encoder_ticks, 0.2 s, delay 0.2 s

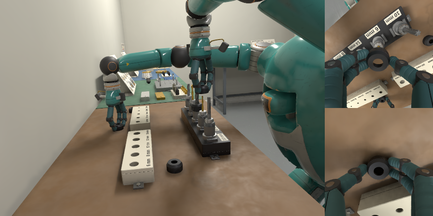R joints 113 47 -83 48 -81 88 -43, 674 -227 879, 0 -1 -100, -37 -93 1, 36, tips 0 -28 145, 12 24 147, -12 25 147. L joints 144 41 -83 102 -58 87 143, 374 -42 1039, -1 1 -100, 62 79 0, 33, tips 0 25 145, 12 -25 146, -12 -24 147. Torso joints 394. Base. Camera 541 636 1175, -6 -96 -27, -99 8 -7
3336,2582,1105,2596,1122,3046,1560,36,0,-28,145,12,24,147,-12,25,147,3691,2510,1108,3208,1386,3035,3676,33,0,25,145,12,-25,146,-12,-24,147,394,0,0,2048

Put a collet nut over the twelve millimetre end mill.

3345,2583,1107,2595,1124,3056,1560,18,0,-11,140,12,13,143,-12,14,143,3687,2516,1108,3221,1382,3026,3681,18,0,10,140,12,-15,144,-12,-13,144,394,0,0,2048
